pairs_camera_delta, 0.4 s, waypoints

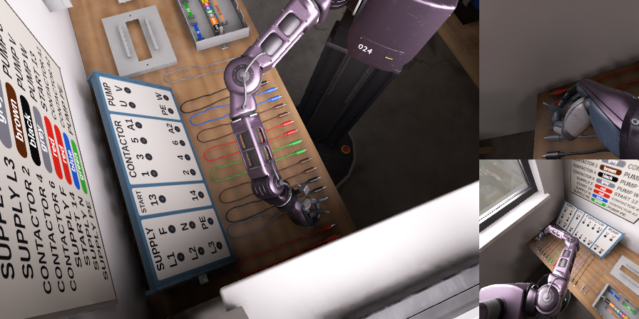R 221 140 893, 80 -11 59, 5 99 11, 1, tips 15 30 90, 15 49 92, 5 38 52, -9 35 47, -18 35 42. Base. Camera 958, 4 -34 -94

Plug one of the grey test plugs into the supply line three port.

position x=-26 y=+3 z=-21 rotation rx=+12.4 ry=+22.4 rz=+9.3 grip=-1 thumb thumb_x=+1 thumb_y=+11 thumb_z=-5 index index_x=+3 index_y=-12 index_z=-7 middle middle_x=+0 middle_y=+0 middle_z=+0 ring ring_x=+0 ring_y=+0 ring_z=+0 little little_x=+1 little_y=-1 little_z=+0 | base forward=+0 left=+0 turn_left=+0.0
